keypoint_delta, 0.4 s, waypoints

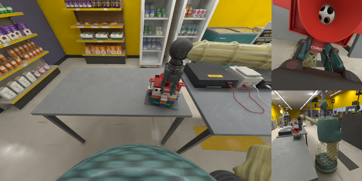R 184 376 382, 0 100 -1, 97 0 -22, 39. Base. Head -1 45. Camera 567, 0 71 71, 100 0 0

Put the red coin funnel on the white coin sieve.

R500510498509500500490501505 B500500500 E501500
